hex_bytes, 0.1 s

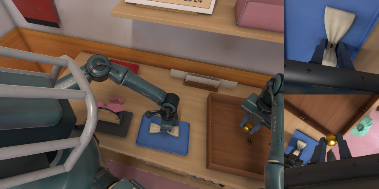R 376 550 307, -1 100 -1, 61 -1 -79, 26. L 114 761 414, 0 100 0, 15 0 99, 29. Base. Camera 783, 1 77 63, 100 -1 0

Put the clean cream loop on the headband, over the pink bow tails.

800800800800800800FFF8078037FC800800800BCC800800800
